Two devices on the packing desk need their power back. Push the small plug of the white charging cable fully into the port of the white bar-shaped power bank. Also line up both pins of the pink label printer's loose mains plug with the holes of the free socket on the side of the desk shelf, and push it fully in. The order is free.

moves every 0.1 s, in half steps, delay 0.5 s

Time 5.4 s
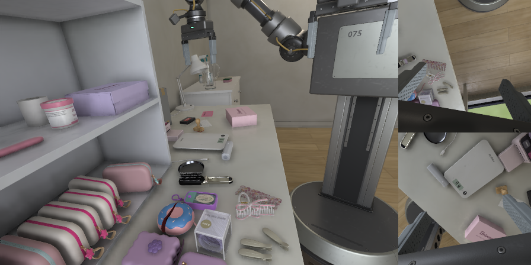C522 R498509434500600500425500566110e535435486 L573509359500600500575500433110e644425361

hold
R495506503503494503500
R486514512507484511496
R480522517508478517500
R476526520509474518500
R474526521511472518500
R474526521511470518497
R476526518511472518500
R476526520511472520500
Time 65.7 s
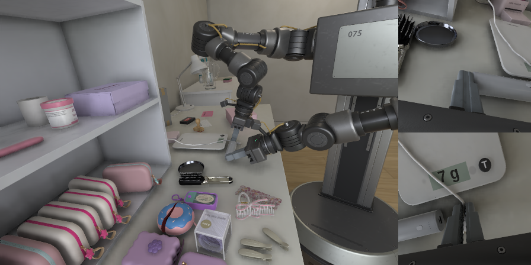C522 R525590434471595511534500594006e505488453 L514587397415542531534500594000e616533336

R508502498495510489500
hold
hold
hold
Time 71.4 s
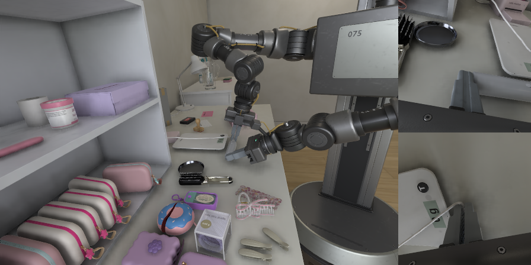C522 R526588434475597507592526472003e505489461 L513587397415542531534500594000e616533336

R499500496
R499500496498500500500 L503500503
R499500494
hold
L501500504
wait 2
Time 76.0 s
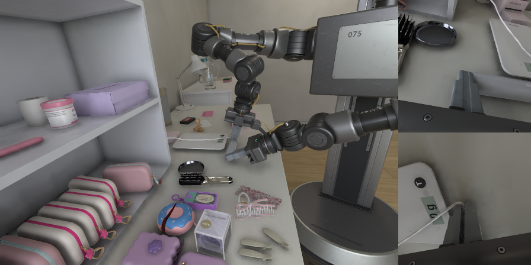C522 R525588432474596506592526471003e505488460 L514587397415542531534500594000e617533335

L512484491
L519474485
R500498502500500498507 L522468482500500500510e509472469
R502486501498500492500 L524462482500500500507e512466464
R505472503496500484503 L522460480500500500513e512466466
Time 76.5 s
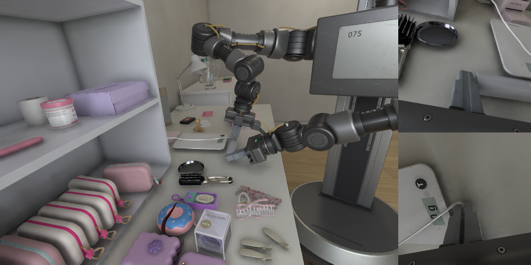C522 R525588432474596506592526471003e505488460 L513587396415542531534500594000e617533335

R507458504493500479500 L520454479
R509450510492500477512 L517446475500500500522
R513442518492500475500 L517442475
R517432527491500473513 L515442476500500500513
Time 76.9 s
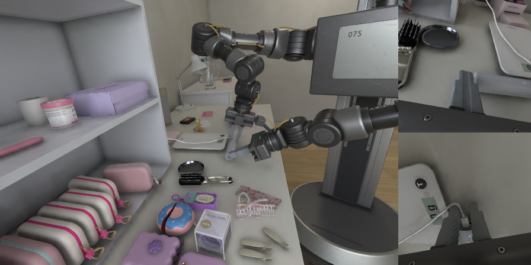C522 R525587432475597506592525472017e505487462 L517582393415542531534500594009e619528329

R518424533493500471500 L514442474
R519424535493500471511 L515444476500500500508
R518426533493500473500 L513448476
R518432531494500475504 L512456481500502500504
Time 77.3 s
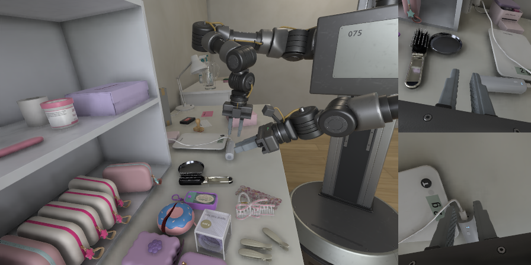C522 R527579434489599502595511471032e506483481 L521572389415542531534500594027e622520322

R514446523495500481500e523506552 L507468488
R508464517497500486500 L503476489500500500500
R504480509
L501494498
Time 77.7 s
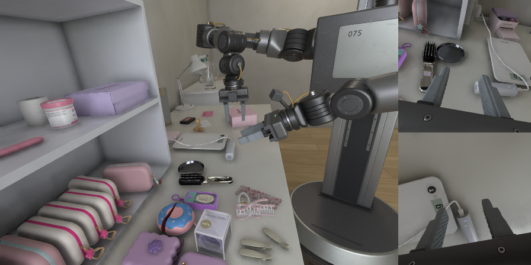C522 R530564440509600496595491471056e513484503 L524561384415542531534500594046e625512316

R500500500502500500500
hold
hold
hold
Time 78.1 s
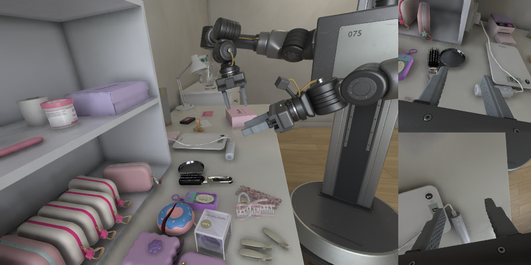C522 R533554444521598492593478472060e516486511 L525554381415542531534500594050e627508314

hold
hold
hold
hold
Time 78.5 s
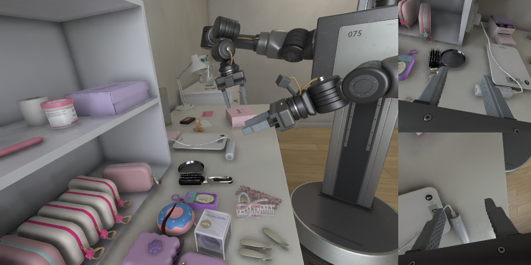C522 R533554445521597493593478472060e516486510 L526554381415542531534500594050e627508314

hold
hold
hold
hold
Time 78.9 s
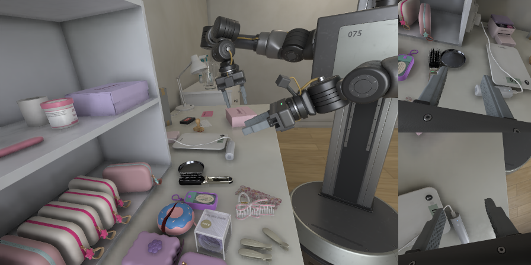C522 R533554445521597493593478472060e516485510 L526554381415542531534500594050e627508314

hold
hold
hold
hold
